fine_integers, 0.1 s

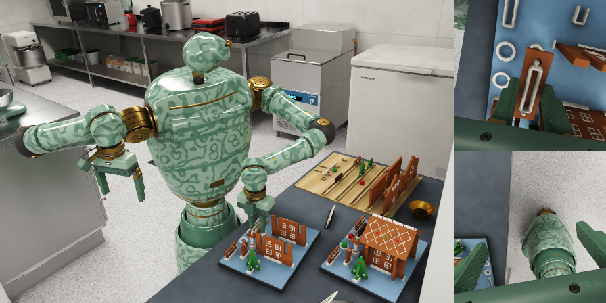R 360 -361 322, 0 0 -100, -76 -65 0, 110. L 426 12 83, -1 0 -100, 88 48 -1, 29. Base. Camera 1267 -449 871, -81 37 -47, 45 89 -9
36046,-36079,32202,28532,-13126,22,11000,42569,1225,8295,-16022,-26988,81,2862,0,0,0

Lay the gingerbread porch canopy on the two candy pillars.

36038,-36069,32205,28531,-13125,22,11000,42615,1217,8248,-15901,-27052,83,3962,8,-9,-2
